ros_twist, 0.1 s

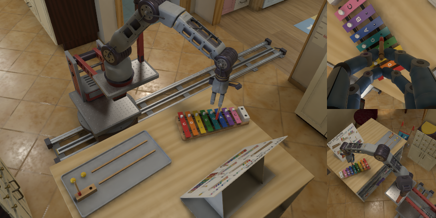R 885 218 200, 1 0 -100, 63 -78 0, 4, tips 18 -9 146, 18 10 146, -18 6 146, -18 -5 146. Base. Camera 1509 -539 1204, -54 39 -75, 56 83 2

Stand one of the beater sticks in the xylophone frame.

twist: {linear: {x: 0.015, y: 0.247, z: -0.003}, angular: {x: 0.08, y: 0.05, z: 0.32}}
gripper: {position: 0.000}
thumb: {thumb_x: 0.000, thumb_y: 0.000, thumb_z: 0.000}
index: {index_x: 0.000, index_y: 0.000, index_z: 0.000}
middle: {middle_x: 0.000, middle_y: 0.000, middle_z: 0.000}
ring: {ring_x: 0.000, ring_y: 0.000, ring_z: 0.000}
cmd_vel: {linear: {x: 0.000, y: 0.000}, angular: {z: 0.00}}
